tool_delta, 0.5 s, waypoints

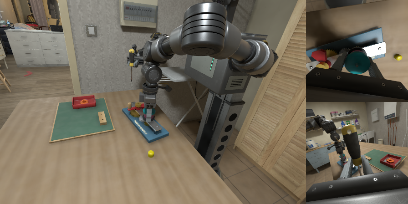R -113 246 946, -15 4 -99, -99 1 15, 26. L 10 389 594, 1 100 1, 5 1 -100, 59. Base. Camera 462, 4 47 88, 100 -8 0

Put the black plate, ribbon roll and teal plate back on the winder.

R500500500500499499474 L500500505500500500517 B500500500
